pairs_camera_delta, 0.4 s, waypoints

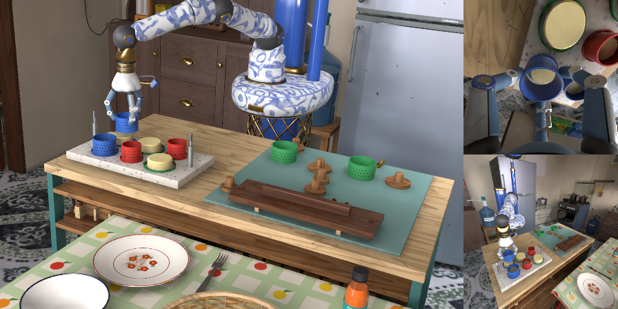R -332 -119 1793, -5 92 38, -56 29 -77, 64, tips 0 -39 146, 35 21 146, -35 21 146. Base. Camera 698, 6 -92 -38

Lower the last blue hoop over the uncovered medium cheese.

position x=-13 y=+7 z=+2 rotation rx=-0.4 ry=-0.1 rz=+0.4 grip=-15 thumb thumb_x=+0 thumb_y=+17 thumb_z=-5 index index_x=-22 index_y=-13 index_z=-7 middle middle_x=+22 middle_y=-13 middle_z=-7 | base forward=+0 left=+0 turn_left=+0.0
